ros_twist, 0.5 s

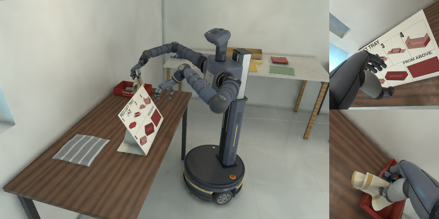R 593 -366 979, -6 3 -100, 92 -38 -6, 10, tips 14 38 123, 21 63 125, 4 64 125, -13 60 122, -28 61 109. L 480 156 1054, 10 -2 -99, -97 23 -10, 52, tips 15 -13 124, 21 -80 125, 4 -80 126, -13 -81 122, -27 -83 110. Base. Camera 753 1405 1703, -19 -85 -50, -97 22 -1

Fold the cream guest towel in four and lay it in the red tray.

right_twist: {linear: {x: -0.106, y: -0.060, z: -0.001}, angular: {x: 0.03, y: 0.07, z: -0.19}}
right_gripper: {position: 0.000}
right_thumb: {thumb_x: 0.000, thumb_y: 0.000, thumb_z: 0.000}
right_index: {index_x: 0.000, index_y: 0.000, index_z: 0.000}
right_middle: {middle_x: 0.000, middle_y: 0.000, middle_z: 0.000}
right_ring: {ring_x: 0.000, ring_y: 0.000, ring_z: 0.000}
right_little: {little_x: 0.000, little_y: 0.000, little_z: 0.000}
left_twist: {linear: {x: 0.000, y: 0.000, z: 0.000}, angular: {x: 0.00, y: 0.00, z: 0.00}}
left_gripper: {position: 0.052}
left_thumb: {thumb_x: 0.000, thumb_y: 0.000, thumb_z: 0.000}
left_index: {index_x: 0.000, index_y: 0.000, index_z: 0.000}
left_middle: {middle_x: 0.000, middle_y: 0.000, middle_z: 0.000}
left_ring: {ring_x: 0.000, ring_y: 0.000, ring_z: 0.000}
left_little: {little_x: 0.000, little_y: 0.000, little_z: 0.000}
cmd_vel: {linear: {x: 0.000, y: 0.000}, angular: {z: 0.000}}
